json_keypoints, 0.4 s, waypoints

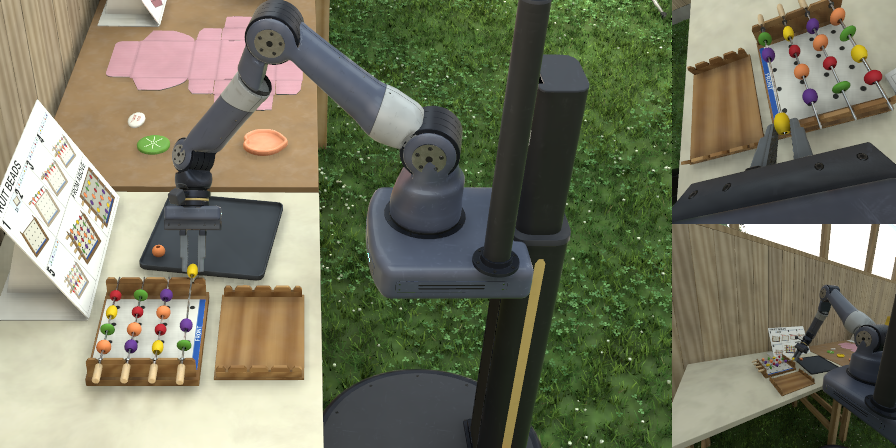R 529 54 84, 0 63 -78, 100 0 0, 20. Base. Camera 316 1633 1376, -4 -80 -60, -100 3 2
{"arm": {"points": [528.3, -20.9, 177.8, 508.5, 54.4, 84.3, 548.7, 54.3, 84.3]}, "base": [0.0, 0.0, 0.000]}

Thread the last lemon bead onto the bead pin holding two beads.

{"arm": {"points": [528.8, 7.0, 150.8, 519.3, 88.9, 63.0, 539.5, 88.6, 62.9]}, "base": [0.1, -0.1, 0.000]}
